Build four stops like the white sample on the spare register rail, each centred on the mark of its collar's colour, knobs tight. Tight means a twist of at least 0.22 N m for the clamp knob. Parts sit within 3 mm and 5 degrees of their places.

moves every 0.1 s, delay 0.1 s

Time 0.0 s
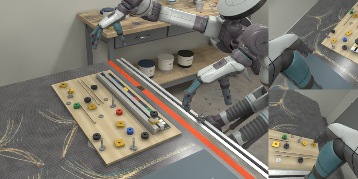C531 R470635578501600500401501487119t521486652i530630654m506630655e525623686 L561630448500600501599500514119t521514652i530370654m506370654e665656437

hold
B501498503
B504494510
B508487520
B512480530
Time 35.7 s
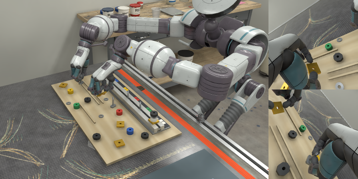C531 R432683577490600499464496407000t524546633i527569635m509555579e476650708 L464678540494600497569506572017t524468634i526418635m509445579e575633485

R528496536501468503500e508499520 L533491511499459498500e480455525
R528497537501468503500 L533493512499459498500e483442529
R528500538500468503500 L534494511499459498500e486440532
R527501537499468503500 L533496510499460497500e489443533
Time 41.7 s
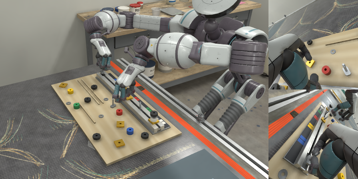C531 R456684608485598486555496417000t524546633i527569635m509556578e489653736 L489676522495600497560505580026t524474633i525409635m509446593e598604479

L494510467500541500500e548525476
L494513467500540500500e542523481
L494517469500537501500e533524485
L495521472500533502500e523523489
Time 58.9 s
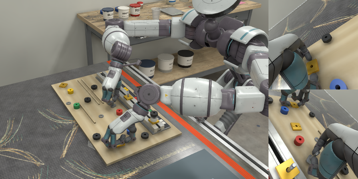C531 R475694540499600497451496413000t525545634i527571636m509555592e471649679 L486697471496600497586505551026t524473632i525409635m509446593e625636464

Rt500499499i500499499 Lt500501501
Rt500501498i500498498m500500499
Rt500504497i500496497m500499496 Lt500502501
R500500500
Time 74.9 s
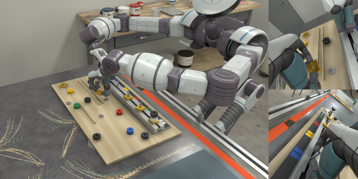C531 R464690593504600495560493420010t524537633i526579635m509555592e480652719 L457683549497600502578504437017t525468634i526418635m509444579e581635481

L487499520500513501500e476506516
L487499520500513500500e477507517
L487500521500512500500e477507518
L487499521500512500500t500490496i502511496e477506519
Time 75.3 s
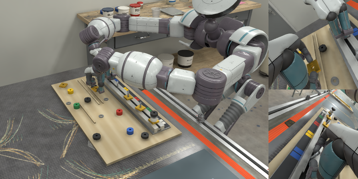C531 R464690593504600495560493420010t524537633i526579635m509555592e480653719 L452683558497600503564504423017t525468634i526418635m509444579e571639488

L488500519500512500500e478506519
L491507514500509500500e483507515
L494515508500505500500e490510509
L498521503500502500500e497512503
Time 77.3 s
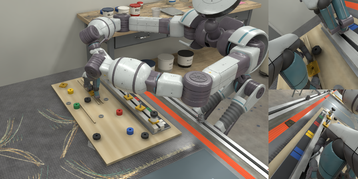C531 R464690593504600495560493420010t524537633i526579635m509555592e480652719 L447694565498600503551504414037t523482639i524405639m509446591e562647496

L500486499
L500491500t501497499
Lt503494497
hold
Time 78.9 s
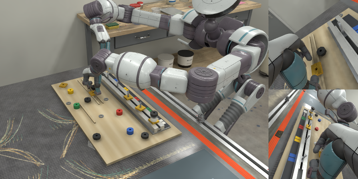C531 R461661607502600496528495404010t524537633i526579635m509555592e486641732 L447690565491600496566503425028t523476636i524409637m509446591e566639493

R493491525501518500500 L503500502490474509500t501496500i501504498m500500497
R492493525501519500500 L502502502489474508500t501494499i501507497
R493493526501519500500 L502501502487473507500t500501498i500499499m500500502e489488512
R493493527501520500500 L501500503485471507500i499496500
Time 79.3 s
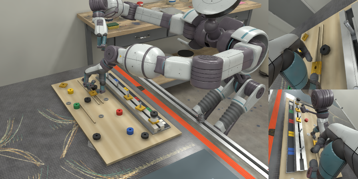C531 R457656619501600497497497400010t524537633i526579635m509555592e495639746 L448690564486595473591502459022t524472634i525413635m509446590e567624493

R491495532501523500500 L500502503482466505500
R489495537501527500500 L498501504479460503500
R489497541501529500500 L497502504477457500500i500499500e445484572
R490500540502529500500 L497503503476459497500e447490580
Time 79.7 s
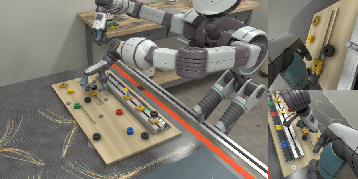C531 R453654634501600499460499408010t524537633i526579635m509555592e505639757 L449691563504584447599502512028t524475633i525409635m509446593e550620513

R491504533502524500500 L497503502480466496500
R493507523501517500500 L498505501485475496500e470522548
R497505511501509500500 L499509500491486497500e482530525
R499502503501504501500 L500514499e492526508
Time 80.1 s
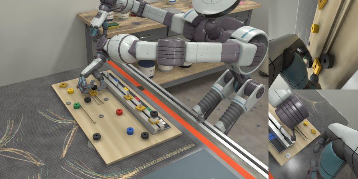C531 R450656645501600500438500422010t524537633i526579635m509555592e511640763 L449692564530572437589503546028t524475633i525408635m509446593e539623531

L500509499e497513502
R501500500 L501504500499500500500
hold
L500500501
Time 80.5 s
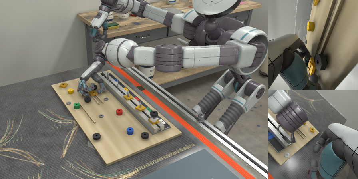C531 R450656645500600500437500423010t524537633i526579635m509555592e512640763 L449695563531571437588503547028t524475633i525408635m509446593e537630533

hold
hold
hold
R500501499 Lt501501500
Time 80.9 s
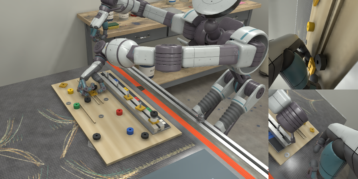C531 R450656645500600500437500423010t524537633i526579635m509555592e512640763 L449695563531570436588503547028t524475633i525408635m509446593e537630533

hold
hold
hold
Lt500497500i500503500
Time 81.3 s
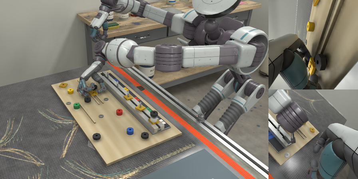C531 R450657645500600500437500423010t524537633i526579635m509555592e512640763 L449695563531570436588503547028t524476633i525408635m509446593e537630533

Lt500495500i500505500e500507498
Li501505500
Lt500496500i501505500
Li500505500
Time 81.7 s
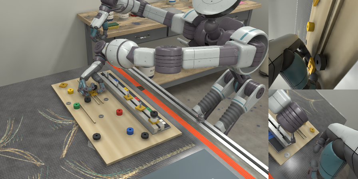C531 R450657645500600500437500423010t524537633i526579635m509555592e512640763 L449695563531571436588503547021t524471633i525413635m509446593e537632533

Lt500498500i500505500
Lt500498500i500505500
Lt500501500i500501500
Lt501498499i501503498m500500498
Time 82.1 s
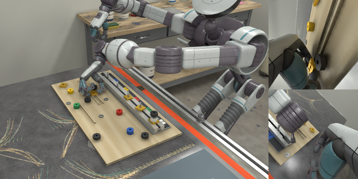C531 R450657645500600500437500423010t524537633i526579635m509555592e512640763 L449695563531570436588504547017t524469633i526418636m509446593e537631533

Lt501495498i501505497m500501496
Lt501494498i501506497
Lt500494498i501507498m500500496
Lm500500496
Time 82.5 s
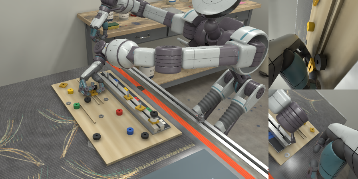C531 R450657645500600500437500423010t524537633i526579635m509555592e512640763 L449695563531570436588503547015t524468633i526418635m509447589e537631533

Lm500500496
Lm500500496
hold
Lm500500496
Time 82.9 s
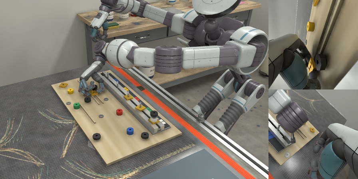C531 R450657645500600500437500423010t524537633i526579635m509555592e512640763 L449695563531570436588503547015t524467633i526418635m509446583e537631533

hold
hold
Lm500498498
Le500487504
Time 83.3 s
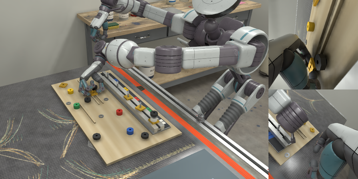C531 R450657645500600500437500423010t524537633i526579635m509555592e512640763 L449695563531570436588504547015t524467633i526418635m509446580e537631533

Le500474509
Le500467513
Le500470513
R500500500 Le501470515
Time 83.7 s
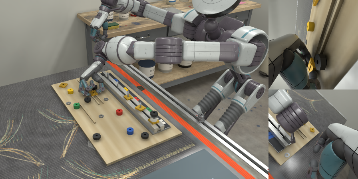C531 R450657645500600500437500423010t524537633i526579635m509555592e512640763 L449695563531570436588504547016t524467633i526418635m509444579e537623536

Le502474513
Re500501499 L500500500
hold
hold
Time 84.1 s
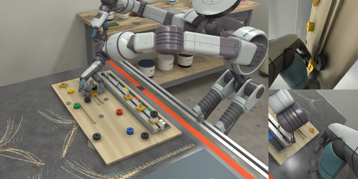C531 R450657645500600500437500423010t524537633i526579635m509555592e512640763 L449695563531570436588504547016t524467633i526418635m509444579e537613541

hold
hold
L500493500e501503495
L500485500e502507490
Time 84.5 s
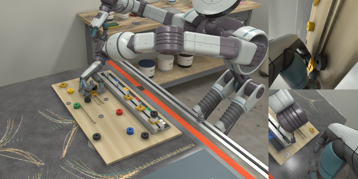C531 R450657645500600500437500423010t524537633i526579635m509555592e512640763 L449695563531570436588504547016t524467633i526418635m509444579e537613541

Re500498500 L500478500e503507489
L501476500501500500500e504507486
L502479496504500503500e508507478
L505488492508501505500e512507470
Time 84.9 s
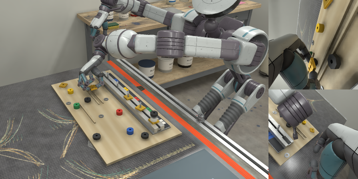C531 R450656645500600500437500423010t524537633i526579635m509555592e512639763 L449686563531572437588503547016t524467633i526418635m509444579e538616536

L506494487512501507500e518503463
L507496485515501508500
L509499485517502508500
L509498486518502509500e529516452
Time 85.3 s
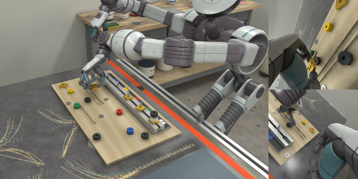C531 R450657645500600500437500423010t524537633i526579635m509555592e512639763 L452684559521584451589504546016t524467633i526418635m509444579e545618522

L509498485518502509500e530522453
L509500484518502509500e532520456
L509499484518502509500
L509498485518501509500
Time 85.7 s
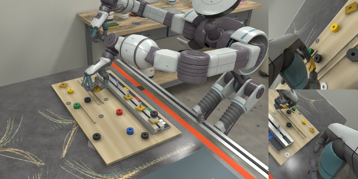C531 R450657645500600500437500423010t524537633i526579635m509555592e512640763 L455684554508596473590505544016t524467633i526418635m509444579e558625503

L509500485518502508500
L508500485518502508500
L508500485518502508500e537522469
L508501485519502508500e537522472
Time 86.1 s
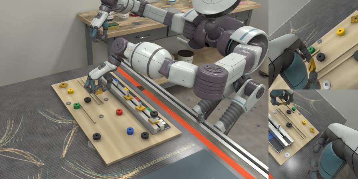C531 R450657645500600500437500423010t524537633i526579635m509555592e512639763 L458683549496600498590505543016t524467633i526418635m509444579e572633488

L509501485519502508500e538524474
L509501485519502508500e539526476
L508501485519502508500e537526480
L508502485519502508500e539526481
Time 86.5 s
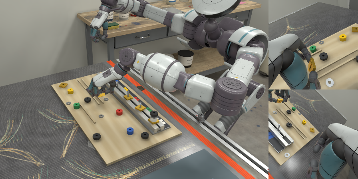C531 R450657645500600500437500423010t524537633i526579635m509555592e512639763 L461683543483595527591504541016t524467633i526418635m509444579e591645475

L508502485519502508500e537525484
L508503485519502508500
L508502486519502508500
L508504487518502507500
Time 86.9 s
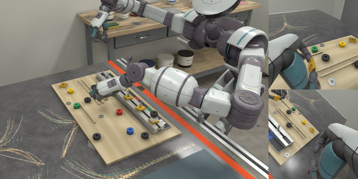C531 R450657645500600500437500423010t524537633i526579635m509555592e512640763 L464683539476584548592504540016t524467633i526418635m509444579e603653470

L506507488515501506500
L504512491511501504500
L502519496506501502500
L501523499e504510501
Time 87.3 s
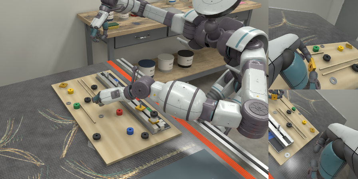C531 R450657645500600500437500423010t524537633i526579635m509555592e512640763 L466687535471572563592503538016t524467633i526418635m509444579e613662468

L500522501501500500500e502507501
L500516501t501496499i501506498
L500510500t500499500i500502500
L500504500t500501500i500499500
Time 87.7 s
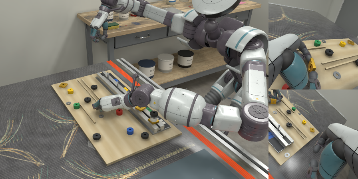C531 R450657645500600500437500423010t524537633i526579635m509555592e512639763 L466695535471571565592503538016t524467633i526418635m509444579e614666468

hold
Lt500501499
Lt500501500i500499500
Lt500504501i500497500
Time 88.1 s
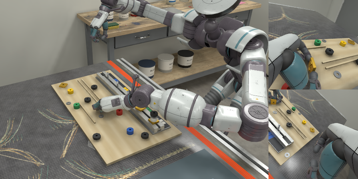C531 R450657645500600500437500423010t524537633i526579635m509555592e512639763 L466695535471571564592503538018t525469633i526416636m509444579e614666468

Lt500507500i499492500m500501504
Lt499510504i498490502m500500507
Lt499506503i498493503m500500507
Li499497502m500500507
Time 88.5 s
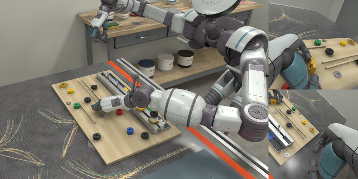C531 R450657645500600500437500423010t524537633i526579635m509555592e512639763 L466695535471571564592503538031t524477636i524407637m509445584e614666468

L501496498m500501506
L502492495m500501505
L503489494m500500503
L503489494
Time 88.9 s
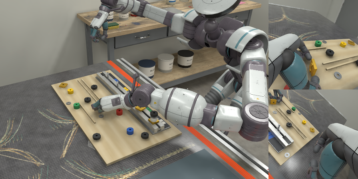C531 R450657645500600500437500423010t524537633i526579635m509555592e512639763 L467693534471571564592503538033t524478637i524405638m509446592e615665468

L502492496
hold
hold
L499499501491500497500t500499498i500501498
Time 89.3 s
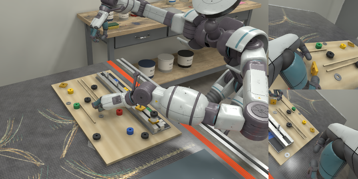C531 R450657645500600500437500423010t524537633i526579635m509555592e512639763 L467690532471571564592503538033t524478637i524405638m509445592e616664468

L499497502482500493500t500499500i500501500e481476502
L498495504472501489500t500496499i500503499m500500499
L498496505465501486500t500498499i500501500m500500501
L497497506460501485500t500498500i500503499m500500499e449454517
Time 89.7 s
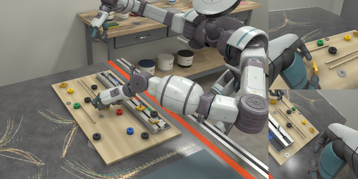C531 R450656645500600500437500423010t524537633i526579635m509555592e512639763 L467690532480589541593503537029t523476636i524407637m509445592e609656468

L497498506459500484500t501496500i501505499m500500496e443451524
L497498506458500484500t501494499i501506498e440453531
L498499506458501485500m500500496e440458537
L498500506458501485500t500503498i500496499m500500504e443461541
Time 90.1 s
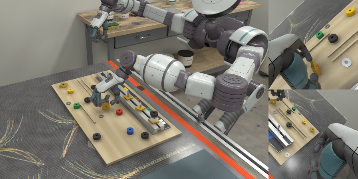C531 R450657645500600501437501423010t524537633i526579635m509555592e512639763 L467690532501599486594504535022t524471635i525413636m509445588e588638477

L498502506459500485500e444467546
L498502505465500488500e453474543
L499504504473501490500e465483535
L500508501484500494500
